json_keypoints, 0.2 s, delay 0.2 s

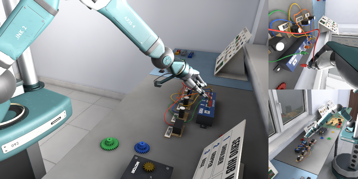R 532 493 118, 72 2 -69, -2 100 1, 0, tips 14 41 126, 17 49 125, 6 45 62. Base. Camera 636 -205 452, -46 77 -44, 86 52 1
{"arm": {"points": [445.8, 489.6, 201.3, 532.3, 482.6, 117.9, 531.8, 502.6, 118.1], "thumb": [13.5, 40.7, 125.6], "index": [17.1, 49.2, 124.9], "middle": [6.4, 45.2, 62.4]}, "base": [0.0, 0.0, 0.000]}

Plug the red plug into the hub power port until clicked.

{"arm": {"points": [445.8, 489.7, 191.1, 532.3, 482.8, 107.6, 531.8, 502.8, 107.8], "thumb": [16.7, 59.5, 119.3], "index": [19.7, 35.4, 119.2], "middle": [6.4, 45.2, 62.3]}}
